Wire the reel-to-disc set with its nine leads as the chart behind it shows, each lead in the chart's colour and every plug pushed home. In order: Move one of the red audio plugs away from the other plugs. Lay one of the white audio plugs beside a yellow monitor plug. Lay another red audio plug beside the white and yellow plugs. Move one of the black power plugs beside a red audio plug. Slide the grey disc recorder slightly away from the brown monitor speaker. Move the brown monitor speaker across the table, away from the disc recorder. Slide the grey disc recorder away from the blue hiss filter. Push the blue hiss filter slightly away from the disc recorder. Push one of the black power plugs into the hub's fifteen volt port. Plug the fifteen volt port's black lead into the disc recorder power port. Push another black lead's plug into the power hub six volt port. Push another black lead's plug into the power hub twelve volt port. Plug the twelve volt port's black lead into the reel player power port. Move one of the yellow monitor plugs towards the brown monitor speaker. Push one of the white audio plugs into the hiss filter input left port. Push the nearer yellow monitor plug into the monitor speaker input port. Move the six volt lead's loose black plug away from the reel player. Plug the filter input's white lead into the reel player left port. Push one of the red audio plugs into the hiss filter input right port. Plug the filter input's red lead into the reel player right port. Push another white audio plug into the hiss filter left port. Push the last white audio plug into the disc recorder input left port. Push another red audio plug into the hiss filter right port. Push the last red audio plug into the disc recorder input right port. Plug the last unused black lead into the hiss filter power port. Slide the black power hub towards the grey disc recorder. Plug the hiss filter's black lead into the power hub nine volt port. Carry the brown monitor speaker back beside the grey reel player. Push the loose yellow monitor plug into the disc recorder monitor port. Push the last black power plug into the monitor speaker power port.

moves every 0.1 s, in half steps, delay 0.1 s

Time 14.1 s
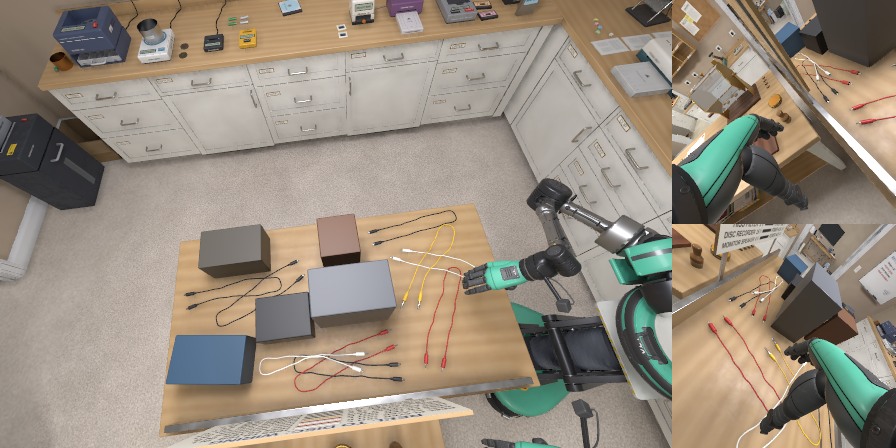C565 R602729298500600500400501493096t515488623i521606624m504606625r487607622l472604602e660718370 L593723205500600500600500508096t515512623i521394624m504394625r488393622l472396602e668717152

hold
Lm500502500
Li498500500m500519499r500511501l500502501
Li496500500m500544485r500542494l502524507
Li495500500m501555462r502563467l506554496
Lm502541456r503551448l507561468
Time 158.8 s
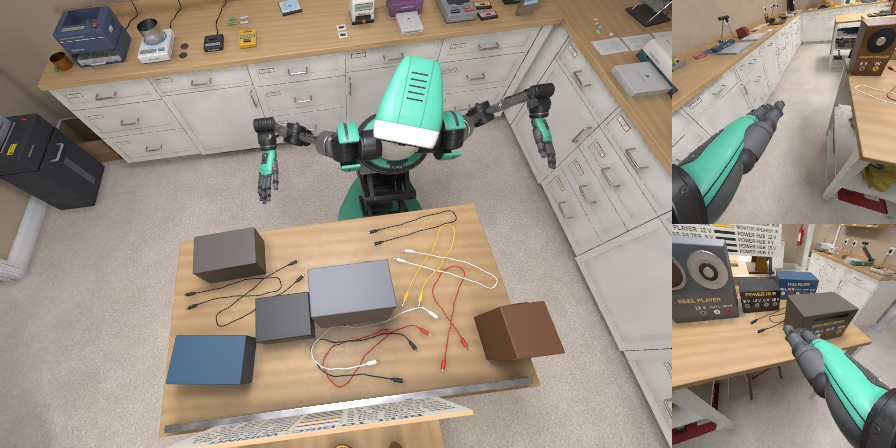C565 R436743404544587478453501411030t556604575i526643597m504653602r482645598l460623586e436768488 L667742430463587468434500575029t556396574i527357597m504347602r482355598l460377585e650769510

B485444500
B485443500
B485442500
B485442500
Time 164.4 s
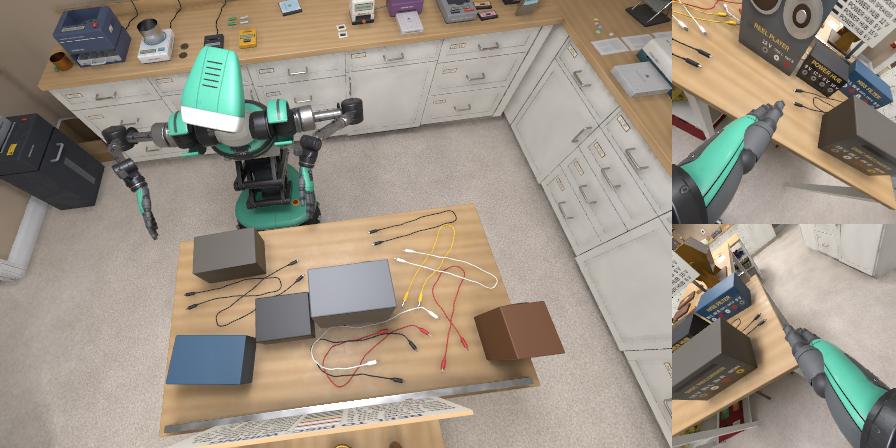C565 R332750375585550484462538416030t556604575i526643597m504653602r482645598l460623586e250745467 L443749389423551462440462571029t556396574i527357597m504347602r482355598l460377585e505745495

R581508430505508481500 L433508418498490521500
R579508431505508481500 L435508417498490521500
R579506431505508481500 L436508419499490522500e484484404
R577508431505508481500e541486414 L439510420498490521500
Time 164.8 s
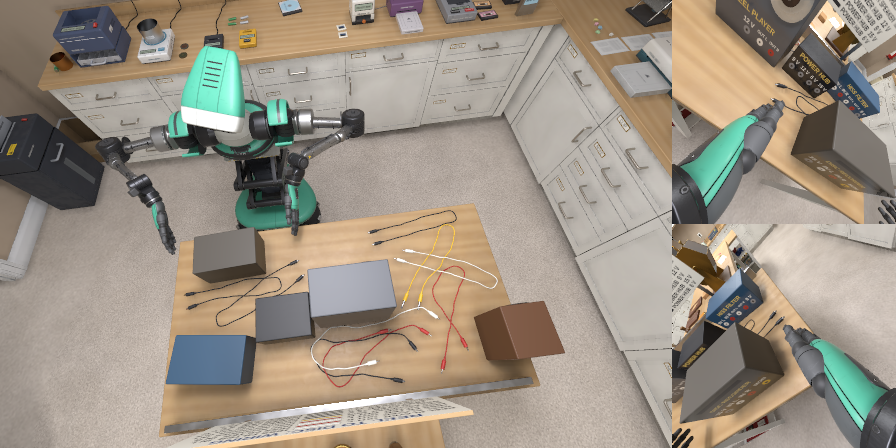C565 R351751359591537482465547419030t556604575i526643597m504653602r482645598l460623586e256741442 L427751369418537457443452567029t556396574i527357597m504347602r482355598l460377585e504741469

R573508433505508482500 L441510421499490518500
R564514437503506486500 L452516425499492513500
R552520440500504491500 L463518431500494509500
R541522445 L475520437
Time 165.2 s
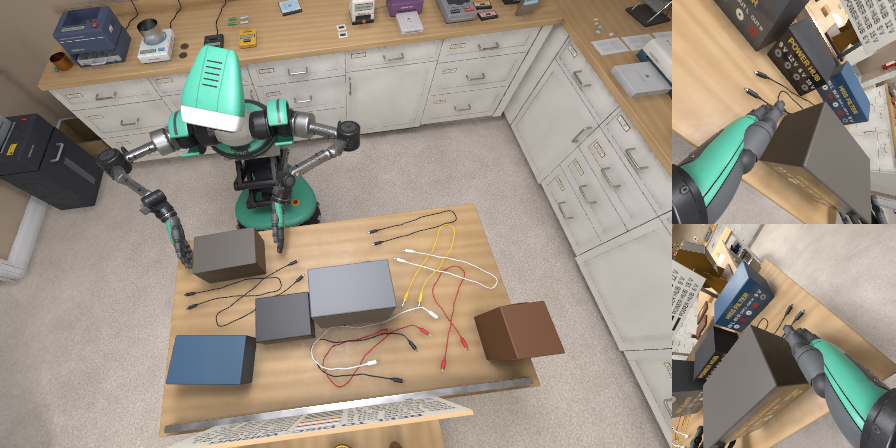C565 R365753347594528480468554422030t556604575i526643597m504653602r482645598l460623586e263740430 L416753355416528453446446565029t556396574i527357597m504347602r482355598l460377585e500740455

R532520453 L482520444
R523518464500502500500 L488516457
R516512476 L492510471
R508504488 L496504486
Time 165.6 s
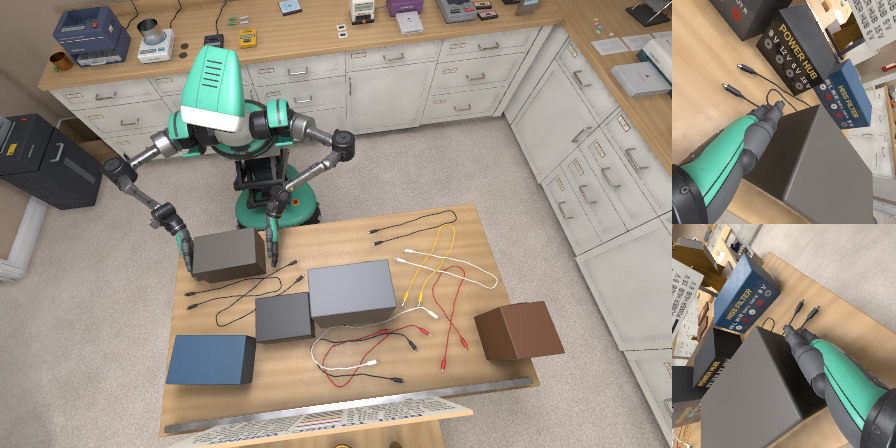C565 R373758337594527480468554422030t556604575i526643597m504653602r482645598l460623586e271741421 L412758343416526452446445564029t556396574i527357597m504347602r482355598l461377585e495741445

L500504496
Ll498501500
hold
Ll497500500
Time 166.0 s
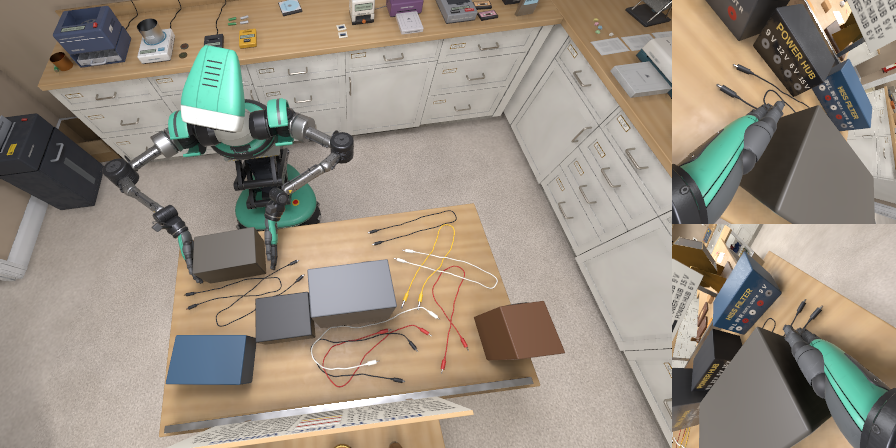C565 R374758336594527479468554422030t556604575i526643597m504653602r482645598l460623586e272742419 L411758342417527452445446564029t556396574i527357597m504347602r482355598l462377585e494741444

Lr500500499l497500500
hold
R502500499 L497502499l496500500
R507500501 L491502500
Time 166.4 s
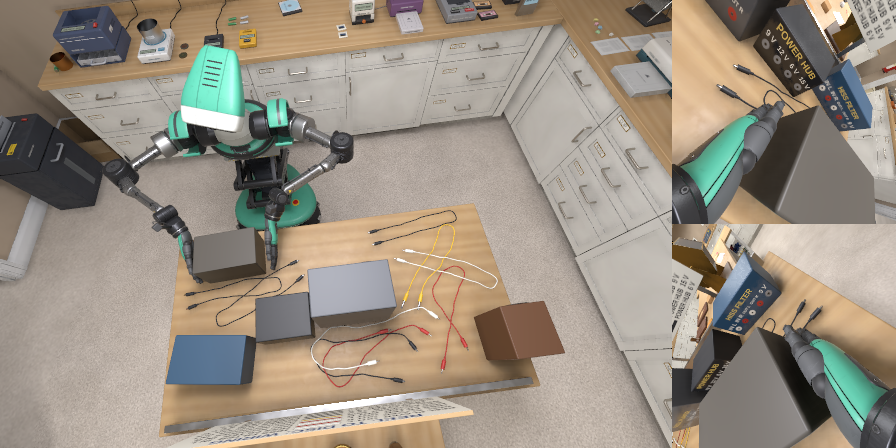C565 R373758336594527479468554422030t556604575i526643597m504653602r482645598l460623586e272742419 L411758342417527452445446564029t556396574i527357597m504347602r482356598l462377585e494741444

R513500501500498500500e506492493 L482502499501498502500e491494489
R519500503 L475502498l496503502
R519498503 L473502499l496504503
R516498502 L473502499499498503500l496503502
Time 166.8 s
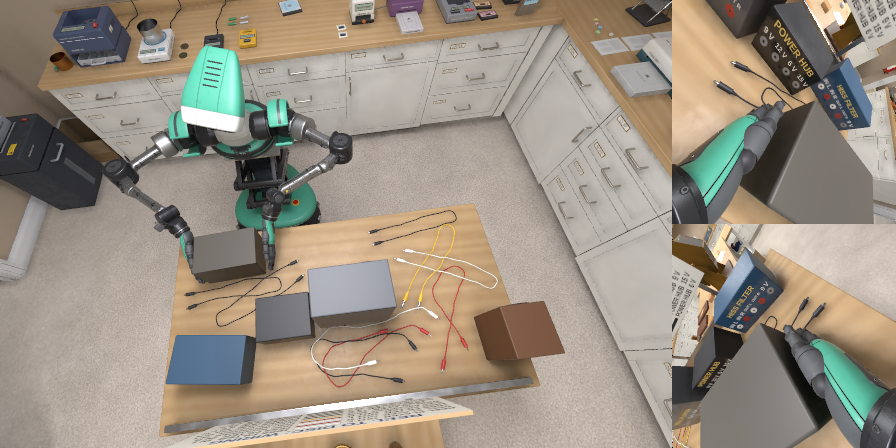C565 R377759336594527480468554422030t556604575i526643597m504653602r482645598l460623586e273741418 L407758341417527451445446563029t556396574i527357597m504347602r482355597l461377586e492740440

R514498503 L479504498l496500499
R514500503500498500500r500500499 L482504499l497500499
R517500504 L486504497502500504500m500501501
R519500505r501499501l501497503 L486504497t499499500r500499500l497500500
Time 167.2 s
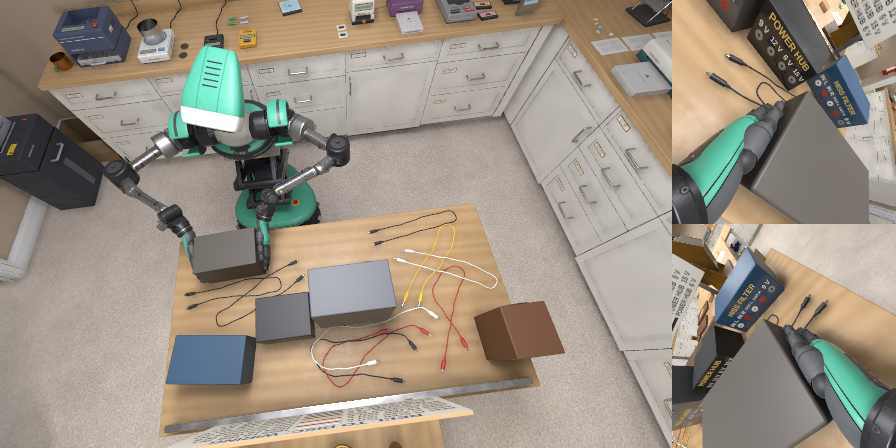C565 R378758336594527479467554423030t555604574i526644596m504654601r482646596l460623585e274741417 L404758341418528450443447563030t556396574i527356596m504346601r482355597l460377585e490740439

R521500504i501499501m500499502l500499500 L484504498l497499499
R522500506m500498502l500498501 L484504498t500500501r500501502l497500500
R522500506i501499502r500498502l500500499 Li500502502m501502503r501501502l498501501
Rm500499501l500499501 L485506500t500501502i500502503r501502503
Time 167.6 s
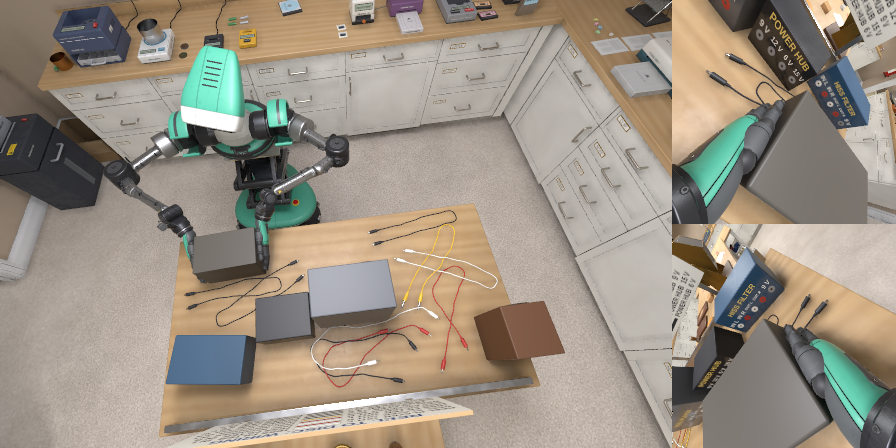C565 R378758336594527479467554423030t555604574i527644596m504655601r482646596l460623585e274741417 L403758340419527449443446562030t556396573i527355595m504345600r482353596l459377584e490740438

Ri500498503m500498503r500498503l500499501 Lt498501502i500503503
Rt501499501i500497504m501497504l500499501 Lt500501502m501503504r501504504
Ri500496505 Lt499501502r501505505
Ri500495505m500498502 Lr500503503l498501501
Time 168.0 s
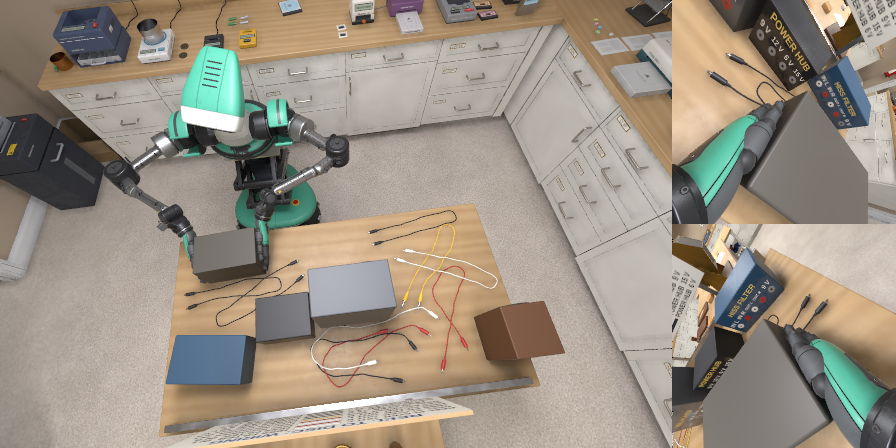C565 R378758336594527478467554423030t555604574i527644596m504655601r482646596l460623584e274741417 L403758340419527448443446562030t555396574i527356596m504346601r483354597l460377585e490740438

Rm500498502r501499502 Li500503503r500502501
R525500507t501499502i500496503m500497503 L482504499i500503504m501502502
Ri500499501
R525500507i500498501m500497504r500497503 Li499503504r500501501
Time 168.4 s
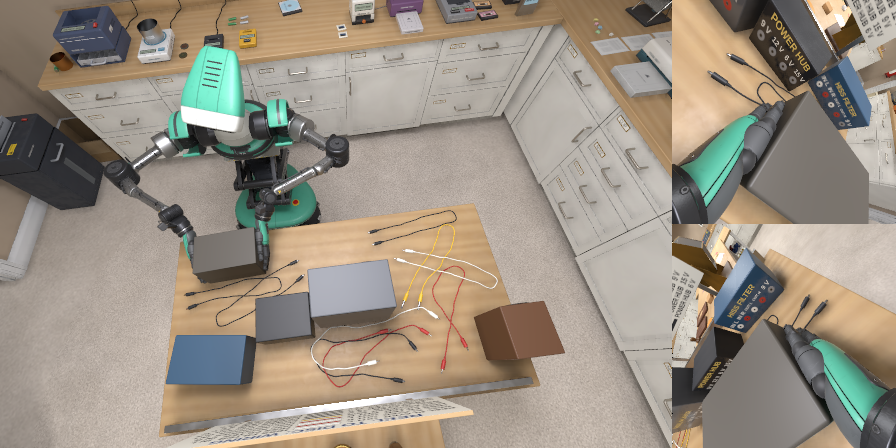C565 R378758336594527478466554423030t556604574i527644596m504654601r482646597l460623584e274741417 L403758340419528448442446561030t555396574i527356596m505346601r483355597l460377585e490740438

R527500506t500499501i500498502 L480504500i499503503m500503503r499500501
Rm501496504r501498502
R527500508t500499501i500497503m501497503r501497503 L479504498r499501502
Rr500498501 L478502499m500503504r500502503
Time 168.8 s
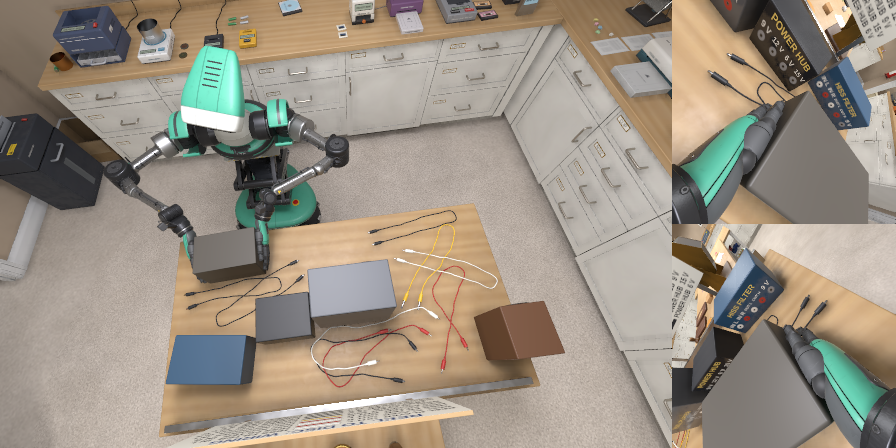C565 R378758336594527478466554423030t555604574i527643596m504654602r483645598l460623584e275741417 L403758340419528448442446561030t555396574i527356596m505346601r482354596l460377585e490740438

R529498507t500499501m501497503r500497502 Li499503504r500503503
Rr500498501l499500501 Lr500502502
R532498508t502499501i500498503m500497504r500498500 L476504500
Rm500497504r499499499 Lm500503503r500503503
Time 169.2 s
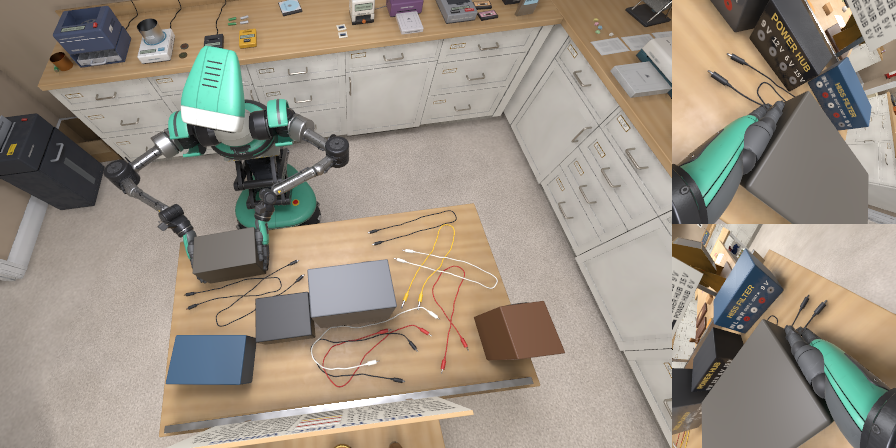C565 R378759336594527477466554423029t553604574i527643596m505653602r483645598l460623585e275741417 L403758340419527448442446561030t555396574i527356596m504346601r482355597l460377585e489740438

R532498508r499500498 L475502498
Ri500498503m500496504r500498500l500500501 L473502499i499503503l498501501
R534500507i500498503r500497501 Lm500504504
R534500509t502498502r500498501
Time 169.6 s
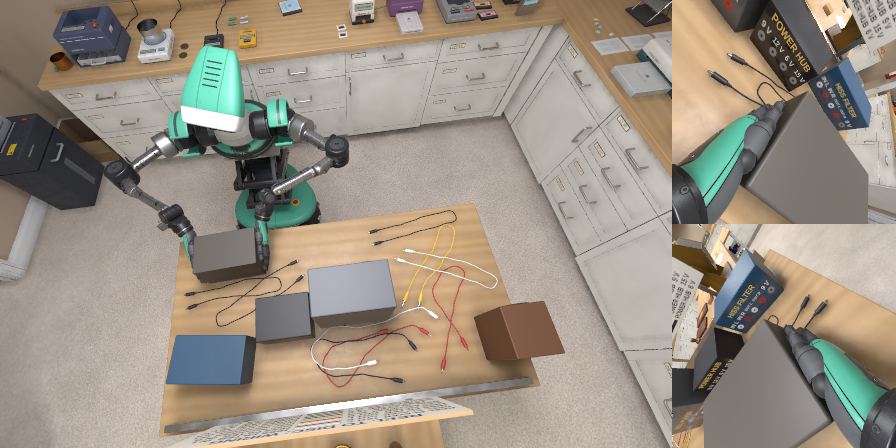C565 R378758336594526478466555423030t555604574i527644596m504654601r482645595l459624584e275741417 L403758340420527447442446561030t555396574i527356596m504346601r482355597l460377585e489740437

Rr500499502l501497504 L471502499r500503504l498501500
Rm501495505l501499501
R536498508r500499503l501497504 L471502498i500503504m500504505
Rl501499500 Lt501501502l499502501
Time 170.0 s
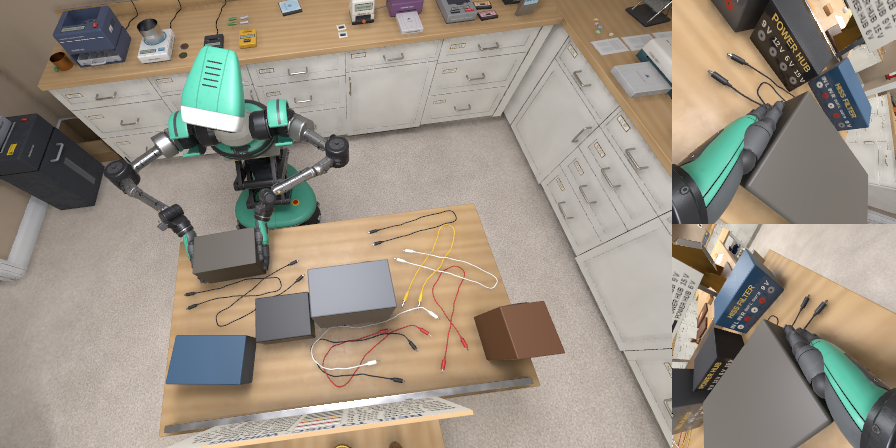C565 R378758336594527477466554423030t555604574i527644596m504654601r482645595l460623585e275741417 L403758340419527447442446561030t555396574i527356596m504346601r482354597l460377584e489740437

R537496510m501495506l501497504 L469500498l499501501
R539490509r500497504 L469494498i500503503r501504504
R537482510r500498503 L470488500t501501502i500502502l499500500
R538474512t503498501l501500499 L469480503t500501502i500503503m501505505r501504505l500501501
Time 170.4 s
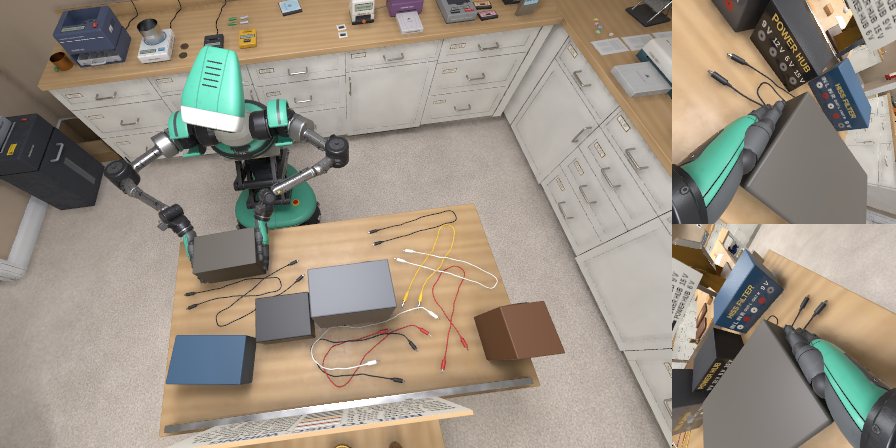C565 R378758336594527477466555424030t555604574i527644597m504654602r482645596l460623585e275741417 L403757340420527447442446561030t556396574i526356597m504346601r482354597l459377584e489740437

R536468517498488501500l501497502 L466474506498506501500t501502502i500504504e485484485
R531464526496484502500l501499500 L462472517497504499500m502505506r502505506l501500501e485480487
R526464534496482500500t505497501i500497502r500497504l501496503 L456470530497502499500t502502502i501504504m502505506r502503504
R522466541496482500500m501494507l501499500 L452472541497498497500t505502501l501501502
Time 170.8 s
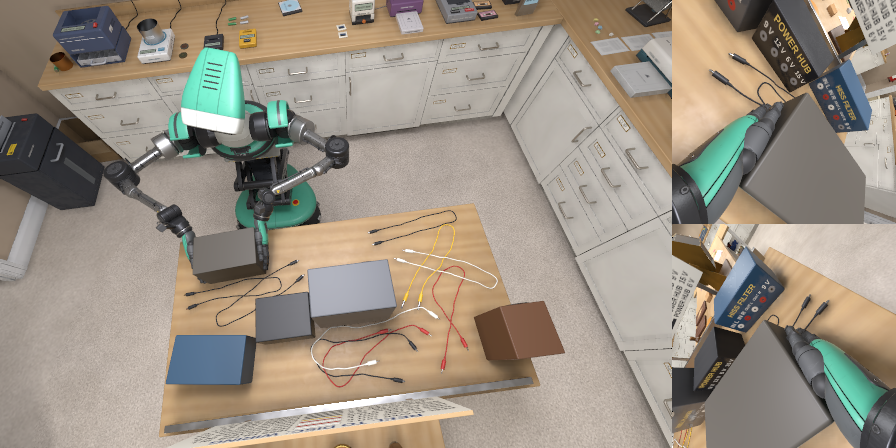C565 R378757336594527480468556424030t553605574i526644596m504654601r482646596l460624585e274740417 L403756340420527446441444559029t552395575i526356596m503346601r481354596l459377584e489739437

R521474543496480500500r501496505l502496503 L451478543497496497500i501504505m502505506l501503503
R520480541496480500500t507497501i501497503l501498500 L451486539497498497500m502506506r502506506l502503504
R523486538496480502500m502493507l502496502 L455490531496498495500i502505505m503505506r502505505
R525490533496484502500t506497501m502492508l501498500 L460492524r502505505e479504477
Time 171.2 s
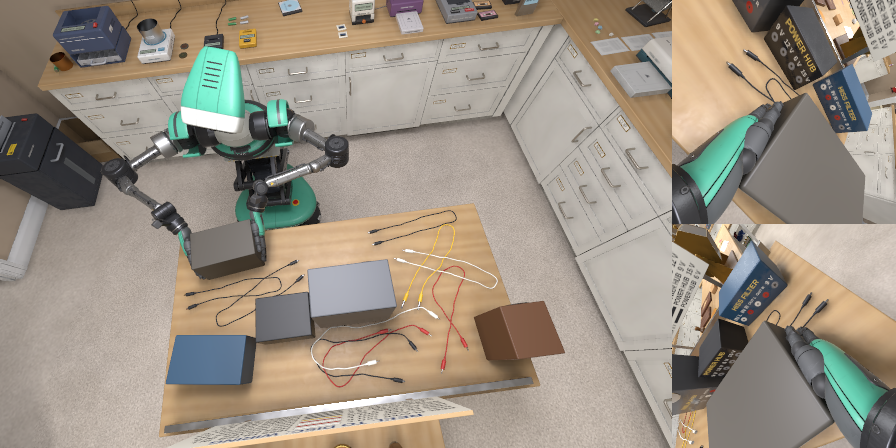C565 R376756341596526487474556421030t552605575i526644595m504655600r482647595l460625583e271741421 L400755347425526439437444554029t552395574i526356596m504346601r482354596l459377584e489738437

R528492529t504498501i501497504r502495506l501499499e507494495 L465492515497504497500m502506506r502506505e485508480
R531496526 L469496509t505503501i502505505m502505505l501502502e486510482
R534498522495490502500m501492509r501494506l500499500 L470502507t506503501i501505506e486512484
R535502520l500500501 L470504507t506503501i500505506m501506506r500504504e489516485
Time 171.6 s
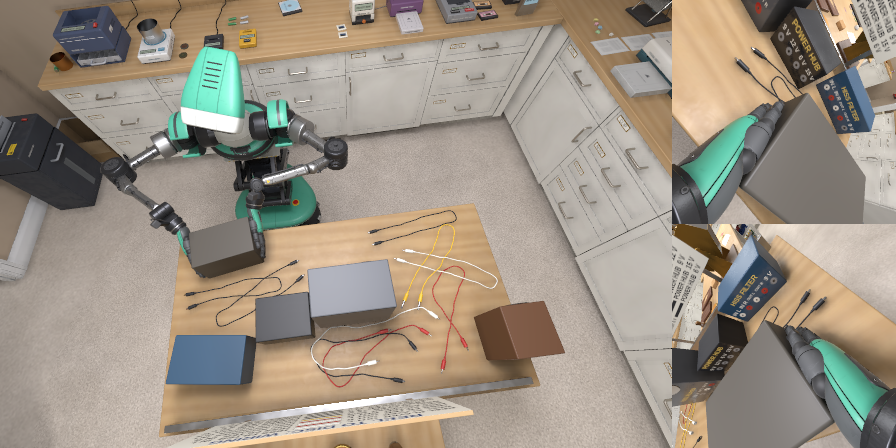C565 R374757342596526490477556420030t553605574i527644595m504655600r482647595l461623582e269741422 L398757349427527437435444552029t554396575i528357597m505346601r484355596l461376585e488740436

R536502522t504497501i501496505m501491509r502494507l499499503 L470502507497508499500m500506506l499503503e486516484
Rm502491509r502494507 Lr499503504
Rt501498502r501494507l500498503 Li499504505m499506506
Rl500500501 Lr498503504
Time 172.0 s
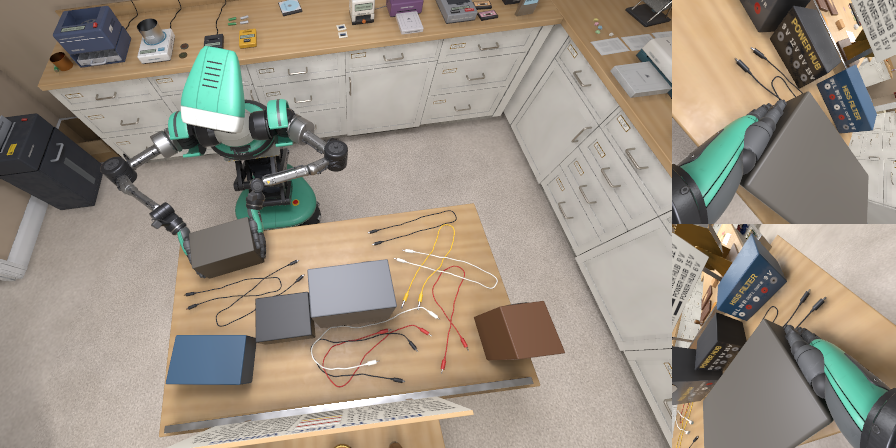C565 R374758342596527491477555420030t555604574i528644596m506654601r483646597l460623584e269741422 L398758349427528437434445552030t558397574i528357597m506347602r484356597l461378586e488742435

Ri499496504m499492509l500500501 Lt501501501i498504504r498505506l498502502
Rt500499502r500494506l500499503 Lt500501502i498503504m498506507r498506506
R536490522t499500502i498496504r499494506l500499502 L470494507r498505505
R536484522t498500502l500499501 L471488508i498503503m498506506e487512486
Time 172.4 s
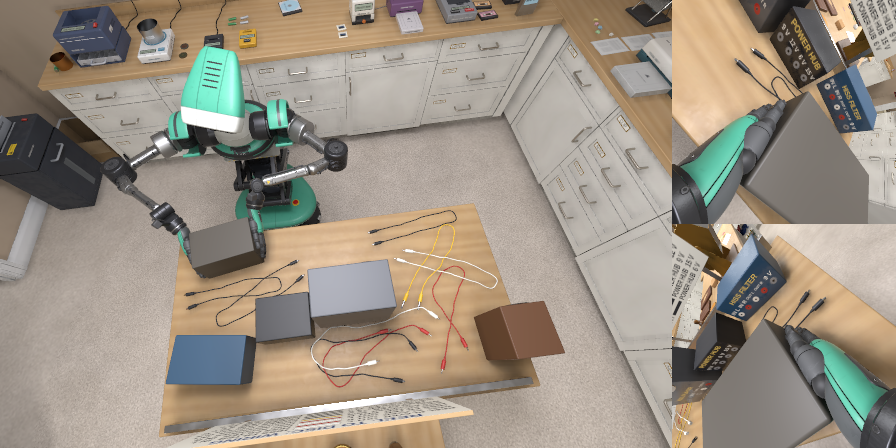C565 R374758342596528491476555420030t554604574i528643597m505654602r483645597l460623585e269741422 L398758349427528437434446552030t558397574i528357597m505347602r483356598l461378586e488742435

R536476523497490497500t497500501m499492508 L469480509i498507506m499505506r498505505l499501501e486514484
R535466526497490497500i499496505 L470468511497504503500e484508483
R535458526497490497500t500499501i500496505l500501499 L470462511i499504503e484502483
R535454526l501501499 L470458511t503502501i500504504m500507507r500505506l500501501e482500484
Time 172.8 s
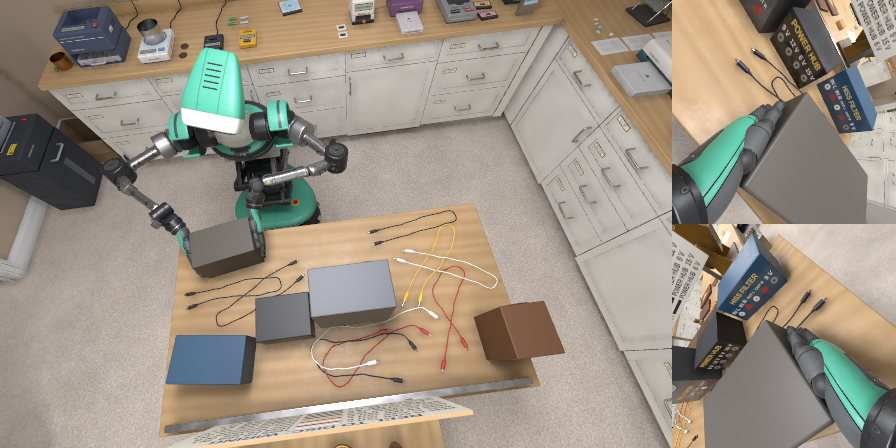C565 R374757343596528492477556420028t549606574i526644596m503654602r481645597l459623586e269741422 L398757350428528437434445551029t554396575i525357597m503346602r481356597l459378585e488745435

Rt502499501m502491508r502494507 Li501504504m501508507e485504485
R534478522i502496505r503493508l502500500 L471480504496508500500i502503504m502507507r501505506
R533494520m503491509 L470494502t506503501m502506506l501501502e484516483
R533500520m503490510 L470500502t507503501i502504505r502505506l502501502e485522485
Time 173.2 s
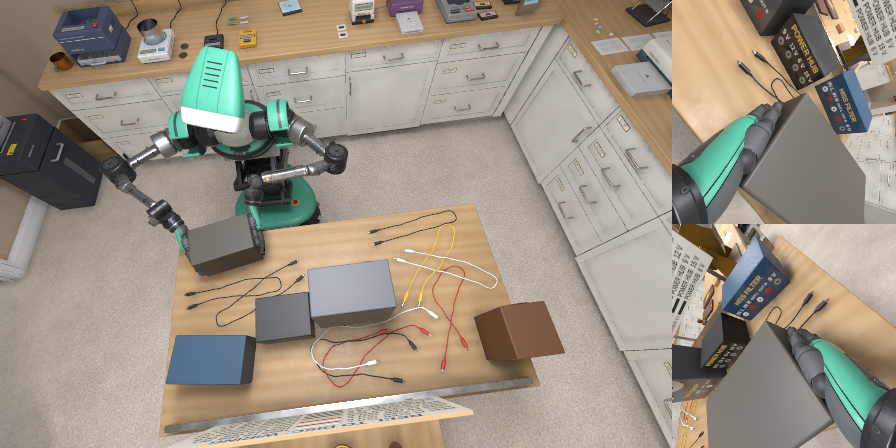C565 R374754343596527492477556420028t548606574i525644596m503654601r481646596l459624584e269740422 L398754351428527436434444551028t552395575i525357596m503346601r481355597l459377585e487746435

R533504520i502494506r503493508 L471504504m502506507l502502503e485522485
R534502522t503499500i502493507l502499500 L471502504t507504500i502505505m502507507r502506507l502501501e485518487
R534502522i502494506m502490510r503493507l501499500 L471504504t506503500e485520487
R536502522i502496504m502490510r503494506l501499499 L473504503r501507507l501501502e486520489
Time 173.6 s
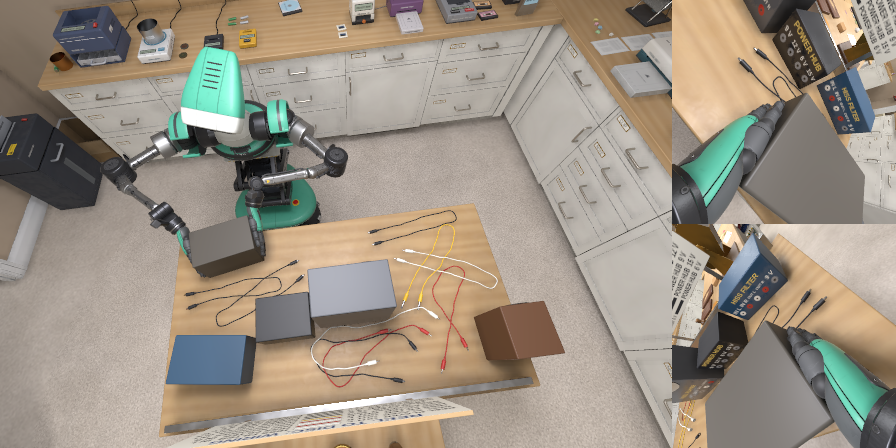C565 R374757343596527492478555420028t550605574i527643597m504653602r482645597l461623585e269741422 L398757351428527436434445551029t555396574i527357597m505346601r483354597l461377585e486752434

Rm502490510r503494506l500500498 Lt507503501l500502502
Rm501490510r502493507l500501497 Lt507504501i499505505m499507507
Rt499500501l500500498 Lt504503501m499507507r499505505l499502502
Ri500496504l499500501 Lm499507508r498505505
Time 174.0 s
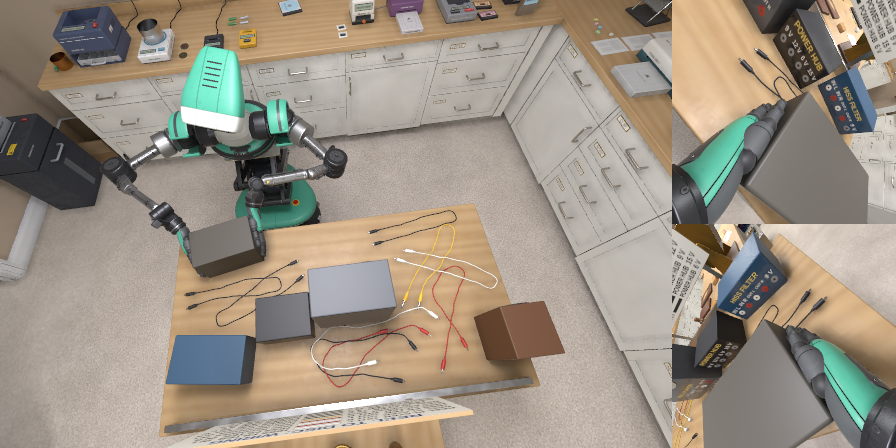C565 R374758343596528492477555420028t552605574i528643597m505653602r483645598l461623584e269741422 L398758351429528436433445551030t560397574i528357597m506347602r484355598l461377586e486753434

R535498520l499500501 Lt499500502i498505505l499501501
R530498519m500491510 L477496502t497500502m498507507
R524498516r501494507l500499501 L482496504t501501501m498506506l499501501e495516498
R514498511m500491509l500499501 L493496505t502501501i498505506r498504504l499501501e500526504
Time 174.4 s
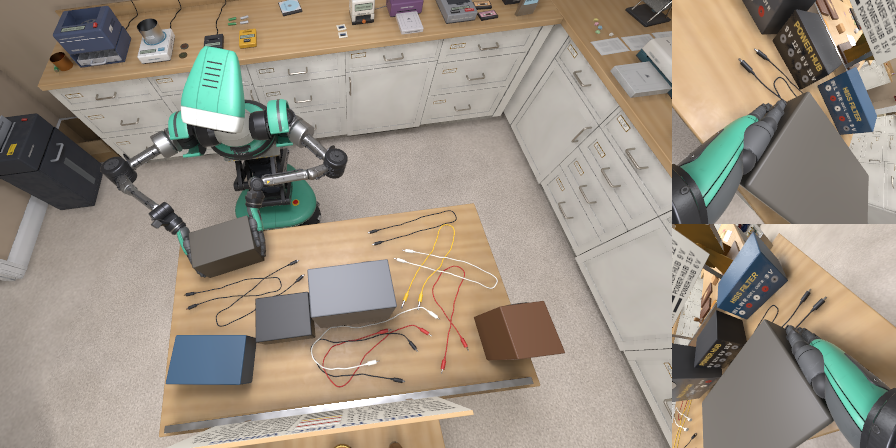C565 R374758343596528493478555419028t553605574i527643597m505653602r483644598l460623584e269741422 L398758351428528436433446551029t557397575i527358598m505348603r483356598l460378586e486754434

R502496505i500497504m500492508r501494506 L505496507497508503500m498505506
R491496500 L517496508i498504505m498505505l500500499
R482492495498498496500t501500500i499498502m499493507r500495505 L524494509499506503500t497499500i499501502r499503503l500499499
R477486486t504499500i499500500m499494506r500497502 L526490515t496498499i499501501m499503503r500498498
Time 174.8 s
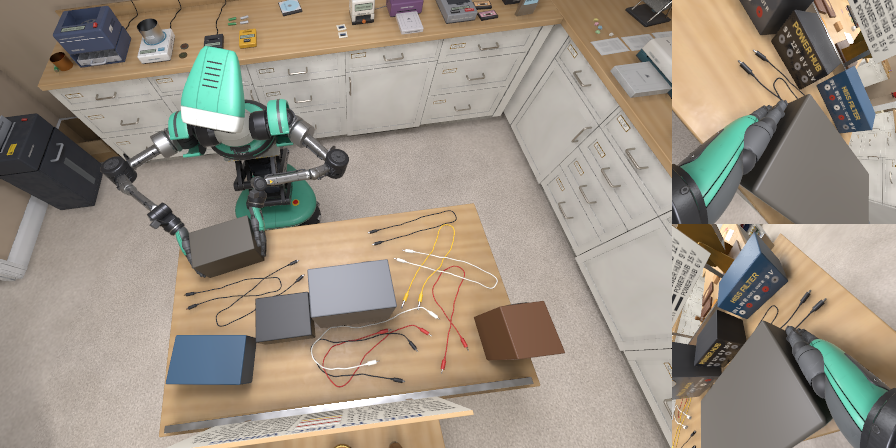C565 R372758343596528494479554419026t551605575i528641600m505650606r483641601l460623585e269742423 L400758352427527438435446553028t560398575i526360601m504350606r481359601l460379587e488756436

R476478476i499503497m500495505r499502498 L526486524i501497496m501496496r501496496l500499499
R479466461i500503497m500505495r499506494 L520486535m501494494r501496496
R485456450i500502498m500508491 L517480543i501496495
R495458439495502498500m500508491r500503496 L521474548501504497500
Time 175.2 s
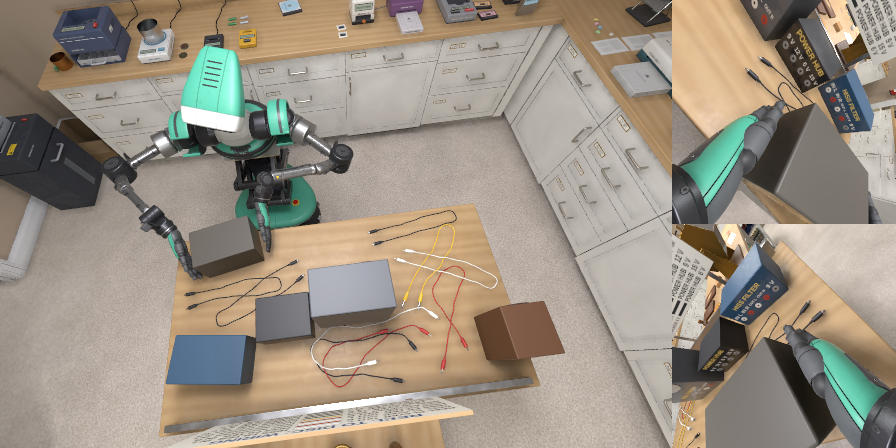C565 R368754338596527494480554418025t555604575i527643598m504645611r483642601l460623585e269742422 L405756357426527439436446554027t556396574i526359599m504349605r482356598l460377585e492755442

R504470430488504497500e534492468 L531468550501506493500
R514490417478506494500m500502498r500501499e539502465 L550460550501510488500e538466562
R523506409468508492500e545516463 L566454550502516484500
R528518405466508491500e554526459 L574450550502518479500
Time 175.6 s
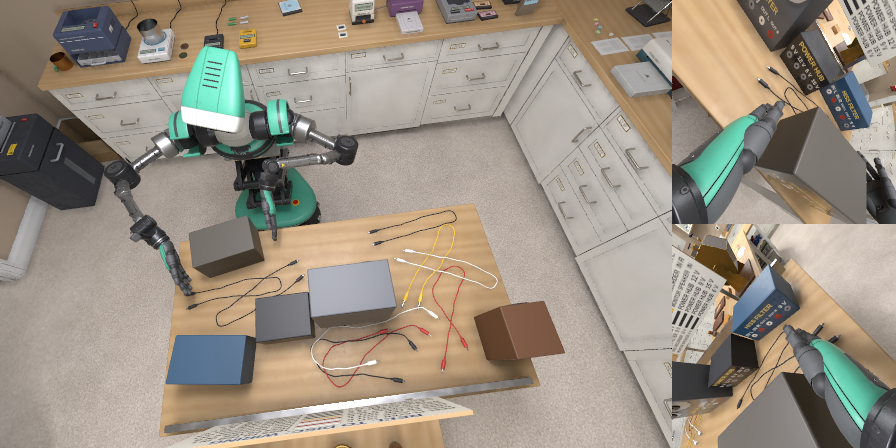C565 R369748320597523489480546413030t555604575i527644597m504653602r483645597l460623585e279742413 L413748368424531443436449557029t556396574i527357597m504347602r482356598l460377585e501749456

R529520407467508490500 L578452553503518477500
R521518419474508492500 L578462558503516477500
R512510432484506494500 L578474564503516477500
R504502448492504497500 L575486572502514475500
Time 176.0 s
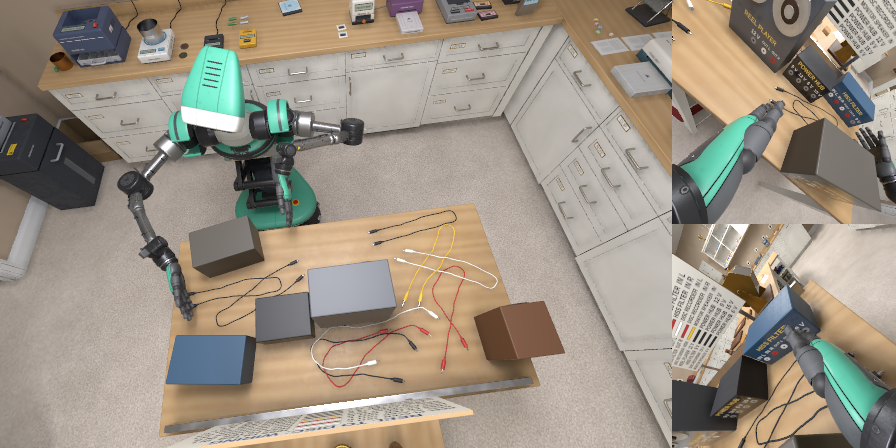C565 R375751302597515482478528407030t555604575i527644597m504653602r483645597l460623585e291749406 L429740380424544452436457563029t556396574i527357597m504347602r482356598l460377585e506743476

R502500460 L575494576502512475500
R501500467 L573498577504510474500
R500500470 L575498576504510474500
R499500472 L573498577504510474500e472500615
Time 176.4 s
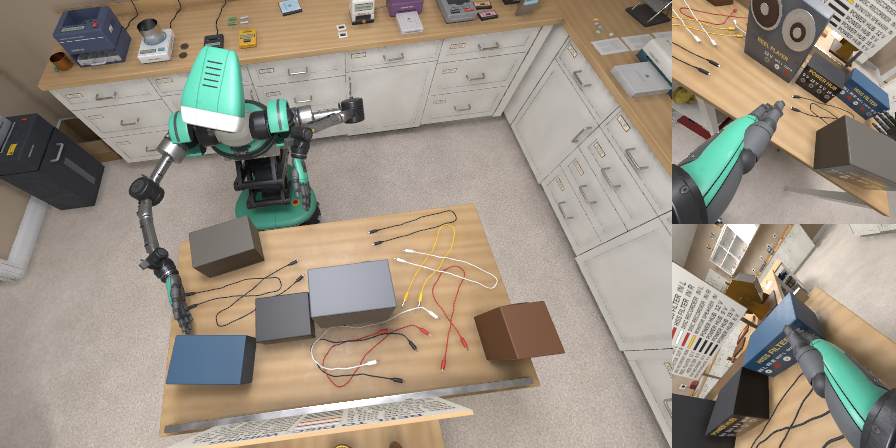C565 R375751294597513481478526406030t555604575i527644597m504653602r483645597l460623585e298751403 L443739394429556458434467567029t556396574i527357597m504347602r482356598l460377585e505740496

R501504473 L574500575505508476500e465510605
R504506474 L577502571505508476500e460518594
R505508481i500500499m505505495 L576502569504508474500
R505506487m505507493 L576500569504508474500
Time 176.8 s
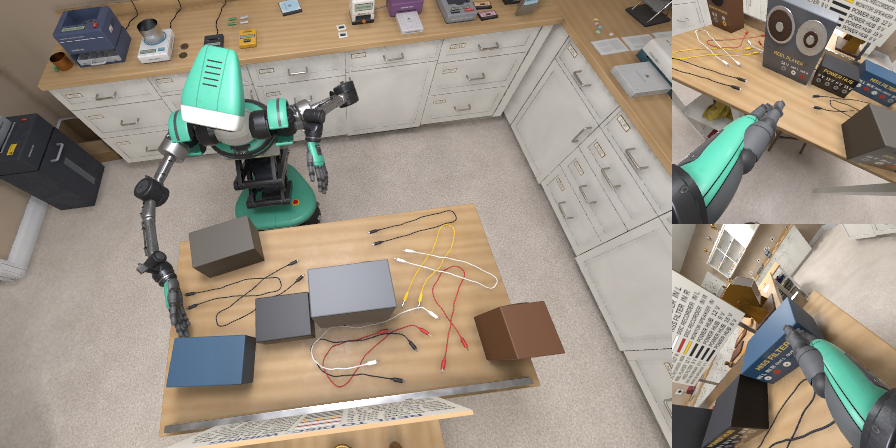C565 R374751290597514479476527407027t555604575i527643598m501648608r483645597l460623585e304750401 L459739412438569463433477571029t556396574i527357597m504347602r482356598l460377585e497741518

Rm506506493 L575500572505506476500e458532560
Rm505507493 L573500573505506476500e464542547
R504502498m505507492 L572500573503504477500
Rm505508491 L570502576502504479500
